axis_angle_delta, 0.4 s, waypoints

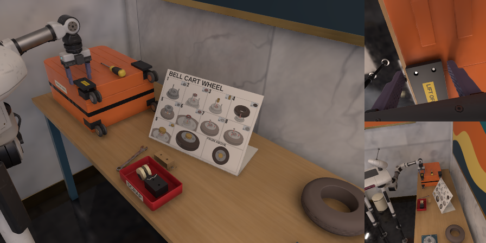R 773 146 226, 0 0 -100, 88 -47 0, 70. Base. Camera -142 -635 745, 79 28 -55, 33 -94 0

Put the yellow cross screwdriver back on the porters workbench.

position: 2.4 -1.5 4.6; gripper: 6.6
base: 0.0 0.0 0.0
